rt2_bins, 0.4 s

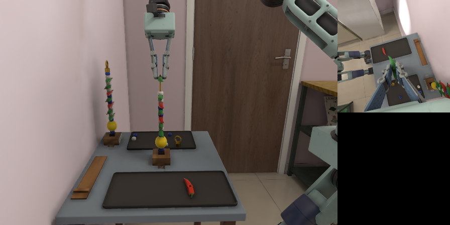R 543 -233 1067, 4 42 -91, 100 -9 0, 14. Camera 598 501 1170, -10 -95 -30, -99 11 0

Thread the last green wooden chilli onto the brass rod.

0 128 128 104 128 128 128 238
